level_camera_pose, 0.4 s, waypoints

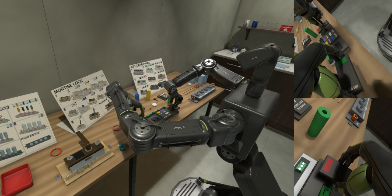R 243 629 1006, 0 100 0, 71 0 70, 36, tips 15 23 124, 23 74 125, 6 74 125, -10 43 56, -22 41 51. L -34 540 710, 0 100 -1, -82 0 -57, 84, tips 15 2 125, 24 -97 126, 6 -97 125, -10 -43 56, -22 -42 51. Base. Camera 703, 3 50 87, 100 -7 0
R561657501500600500571500570036t500500500i500500500m500500500r500500500l500500500 L492635427500600499418500443084t500500500i500500500m500500500r500500500l500500500 B500500500

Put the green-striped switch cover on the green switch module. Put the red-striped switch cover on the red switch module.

R560658502501600500571499570021t501519495i499491498m500491497r500499500l501499501 L492635427500600499418500443069t501477501i499511501m499512500r500501500
